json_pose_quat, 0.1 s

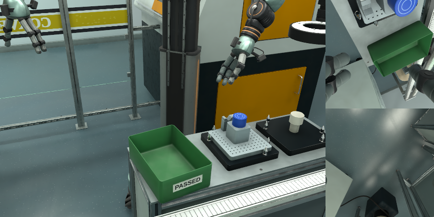R 656 -237 313, 0 0 -100, 0 100 0, 126, tips 0 -75 146, 12 74 147, -12 74 147. L 422 384 213, 56 -25 -79, 77 50 38, 72, tips 0 45 146, 12 -44 147, -12 -44 147. Camera 1336 587 602, -79 -38 -48, -43 90 0
{"right": {"position": [0.656, -0.237, 0.313], "rotation": [0.001, 0.000, -1.000, 0.001], "gripper": 0.126, "thumb": [0.000, -0.075, 0.146], "index": [0.012, 0.074, 0.147], "middle": [-0.012, 0.074, 0.147]}, "left": {"position": [0.422, 0.384, 0.213], "rotation": [0.318, 0.496, 0.807, 0.043], "gripper": 0.072, "thumb": [0.000, 0.045, 0.146], "index": [0.012, -0.044, 0.147], "middle": [-0.012, -0.044, 0.147]}}

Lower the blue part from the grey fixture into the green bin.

{"right": {"position": [0.657, -0.237, 0.313]}, "left": {"position": [0.419, 0.392, 0.213], "rotation": [0.332, 0.406, 0.850, 0.050], "gripper": 0.073}}
